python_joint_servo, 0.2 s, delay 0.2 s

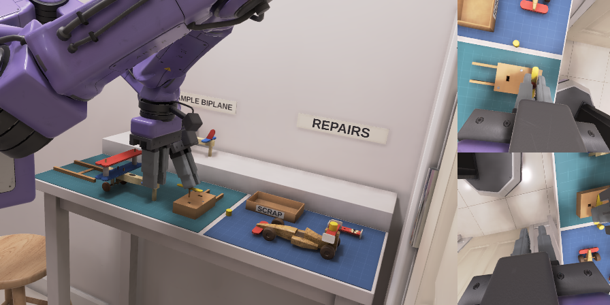R joints 140 40 46 133 -45 -73 -14, 358 -138 122, 0 0 -100, 96 28 0, 17. L joints 118 7 53 95 -51 -35 7, 486 -101 78, 15 -45 -88, -95 -31 0, 10. Torso joints 694. Base. Camera -89 -726 409, 71 64 -29, 69 -72 10
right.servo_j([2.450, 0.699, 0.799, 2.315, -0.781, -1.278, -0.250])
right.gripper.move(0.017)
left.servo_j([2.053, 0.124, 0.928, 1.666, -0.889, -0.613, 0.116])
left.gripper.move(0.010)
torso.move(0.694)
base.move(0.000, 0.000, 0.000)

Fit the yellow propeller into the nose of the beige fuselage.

left.servo_j([2.115, 0.213, 0.907, 1.752, -0.793, -0.566, 0.258])
left.gripper.move(0.000)
